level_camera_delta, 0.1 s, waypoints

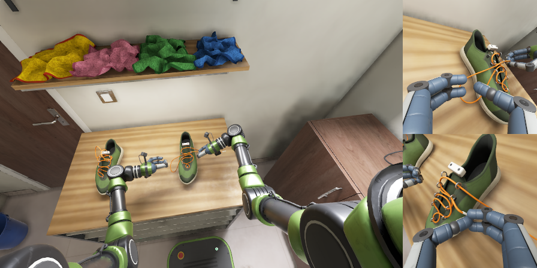R -9 811 471, -62 77 14, 57 32 75, 0, tips 0 -4 128, 12 4 130, -12 4 130. L -197 806 426, 56 50 67, 83 -41 -38, 10, tips 0 15 130, 12 -13 131, -12 -13 131. Base. Camera 1785, 0 80 60, 100 0 0

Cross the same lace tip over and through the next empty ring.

R516496497499500501501t500502499i500497498m500498499 L500500500500500500501t500499500i500500500m500500500 B501500500
